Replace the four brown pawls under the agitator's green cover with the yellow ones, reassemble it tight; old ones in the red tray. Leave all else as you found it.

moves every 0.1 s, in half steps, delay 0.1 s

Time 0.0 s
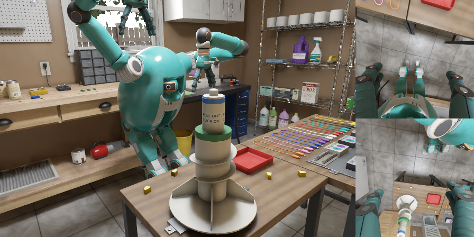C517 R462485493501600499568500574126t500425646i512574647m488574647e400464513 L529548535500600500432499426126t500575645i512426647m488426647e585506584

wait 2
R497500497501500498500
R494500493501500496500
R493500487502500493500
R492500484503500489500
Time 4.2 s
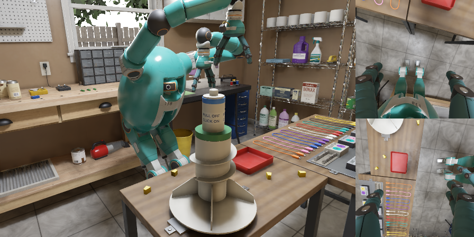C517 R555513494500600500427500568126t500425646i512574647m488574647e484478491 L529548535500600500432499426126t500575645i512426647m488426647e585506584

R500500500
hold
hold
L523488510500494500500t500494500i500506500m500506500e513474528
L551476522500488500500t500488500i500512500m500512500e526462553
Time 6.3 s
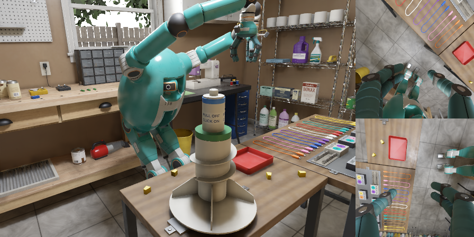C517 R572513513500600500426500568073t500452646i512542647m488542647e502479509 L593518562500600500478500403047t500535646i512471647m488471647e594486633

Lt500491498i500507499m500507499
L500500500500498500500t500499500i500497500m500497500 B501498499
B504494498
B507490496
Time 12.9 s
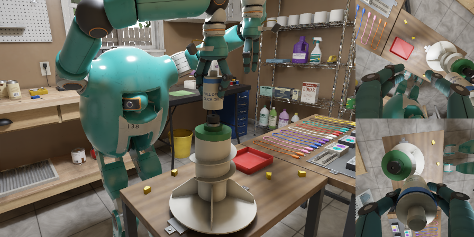C517 R525534420500600499444500583048t500467645i512532646m488534646e453483405 L557518441500600500456500410042t500530645i512471646m488471646e574486509

R505602550e519534495
R503606545e521540494
R504606538e524542498
R503606536 L497502497500502500500
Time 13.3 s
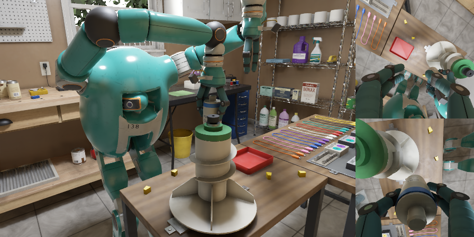C517 R527557431500600500444500583048t500467645i512532646m488534646e458491405 L557518441500600500456500410042t500530645i512471646m488471646e574486510

R503606536 L484506477500510500500
R503606536 L465514453500522500500
R503606536 L448520429500534500500
R503604534 L437524415500540500500
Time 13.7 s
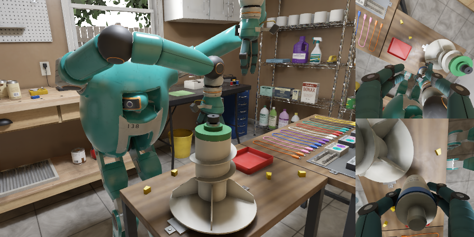C517 R528577438500600500444500583048t500467645i512532646m488534646e463500406 L553520436500600500449500414042t500530645i512471646m488471646e573486504

R503588528 L434526412500542500500
R501568520 L434526412500542500500
R501550510 L434524412498542501500e444504413
R501538504 L434524412498542501500
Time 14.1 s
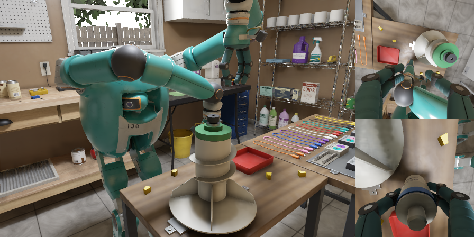C517 R528599445500600500444500583048t500468645i512532646m488534646e469512409 L537526415500600501422500437042t500530645i512471646m488471646e561488479

R500520500 L440522421498538501500
L446522429498534501500
L465520453498522501500
L481516474498512501500
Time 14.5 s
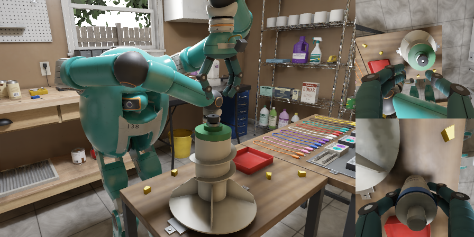C517 R528602445500600500444500583048t500468645i512532646m488534646e469514409 L524531398500600501408500461042t500530645i512471646m488471646e549491466

L493512489
L499508496
L502504499
hold
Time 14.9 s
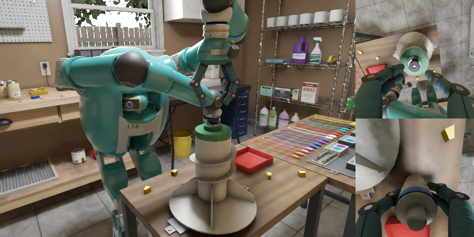C517 R528602445500600500444500583048t500468645i512532646m488534646e469514409 L522533396499600500407500464042t500530645i512471646m488471646e548492464

hold
hold
hold
Rt500522494i500483496m500482496 L497522503
Rt500499500i500499500m500499500 L495544503
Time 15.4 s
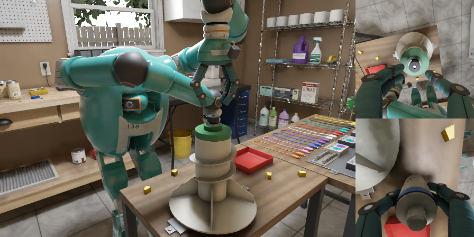C517 R528602445500600500444500583048t500467645i512532646m488534646e469514409 L522535396500600500407499464042t500530645i512471646m488471646e549493465

Rt500499500i500501500m500501500 L496550501
Rt500498500i500502500m500503500 L498540501t500497500i500503500m500503500
R500492500t500497500i500503500m500503500 L500524500t500496500i500504500m500504500
R500476500t500492500i500508500m500508500
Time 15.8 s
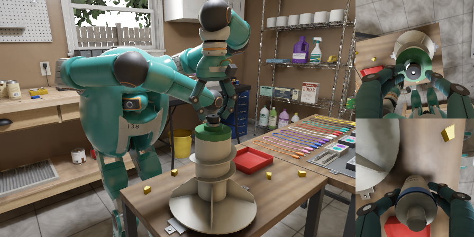C517 R528602445500600500444500583055t500464645i512535646m488537646e469514409 L522544396499600500407499464038t500528645i512473646m488473646e551497465

R500446500t500489500i500510500m500509500 Lt500496500i500504500m500504500
R500426500t500492500i500508500m500506500 Lt500496500i500504500m500504500
R499424498t500496500e490450501 Lt500496500i500504500m500504500
R500438500 L499500498500494500500t500496500i500504500m500504500
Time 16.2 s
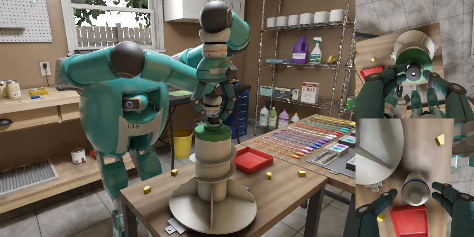C517 R528588445500600500444500583072t500455645i512544646m488544646e467505409 L521544396499600500407499464029t500524645i512477646m488477646e551497465

R500464500 L499500498501456498500t500496500i500504500m500504500
R500488500 L499500498501414498500t500496500i500504500m500499500
L499500498500396500500t500501500i500499500m500501500
L501500498500392500500t500486495i500510497m500512496
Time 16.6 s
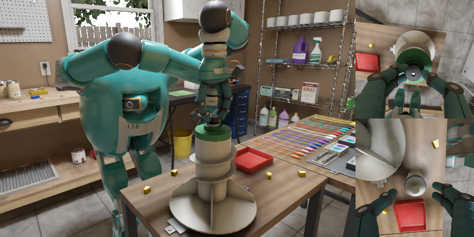C517 R528583445500600500444500583072t500455645i512544646m488544646e467502409 L522544396500600500438500421026t500521645i512479647m488477647e550496465

L502500499500394500500t500474487i500521491m500524491e497484505
L500500500499392498500t500465480i500529487m500531486
L500498500499392498500t500465479i500529486m500532485
L498498499500392500500
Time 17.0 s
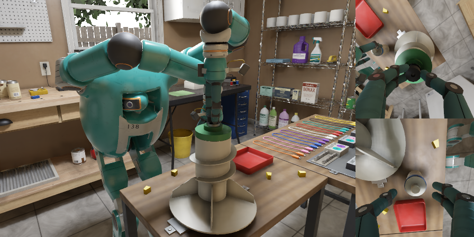C517 R528583445500600500444500583072t500455645i512544646m488544646e467502409 L522544396501600500505500400021t500518644i512481645m488478646e550494465

L498498499498394501500i500528487m500532485
L498498499498394501500
L497498497500392500500
L497498497499392498500
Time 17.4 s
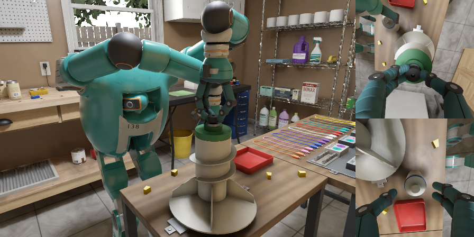C517 R528583445500600500444500583072t500455645i512544646m488544646e467502409 L523544397500600501582500443021t500518644i512482645m488478646e549491466

L497498497499392498500e490480503
L497498495498392501500
L498498494498392499500
L498498494499394498500t500473486i500521491m500525490
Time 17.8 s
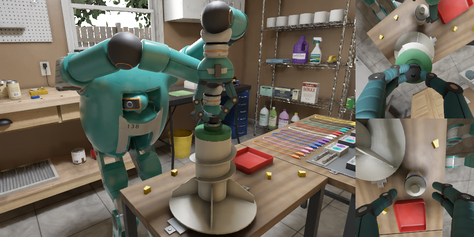C517 R528583445500600500444500583072t500455645i512544646m488544646e467502409 L523544397500600501599500510021t500518644i512482645m488479646e548488467

L498498494499392498500t500490497i500508498m500509498
L500498494499398498500t500501500i500499500m500499500
L503498495499438498500t500501500i500498500m500497500
L503500495498478501500t500502499i500497500m500496500
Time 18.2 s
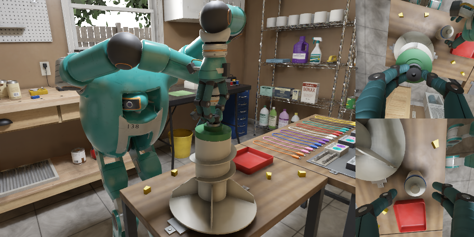C517 R528583445500600500444500583072t500455645i512544646m488544646e466502409 L522544397500600501566499575025t500521645i512481646m488478646e547485468

Lt500502499i500496500m500496500
L503500497500500500500m500498500
Li500497500
Li500499500
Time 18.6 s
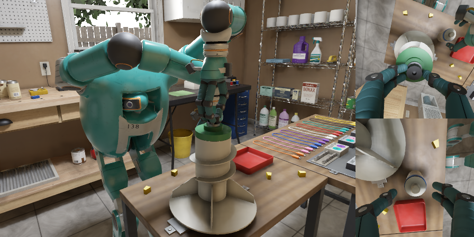C517 R528583445500600500444500583072t500455645i512544646m488544646e467502409 L523544397500600500563500578031t500524644i512477646m488475646e547484468

L500500500500510500500
L500500500500550500500
L500500500500594500500t500501501i500499500
L501500498500614500500t500502501i500498500m500499500e503510497
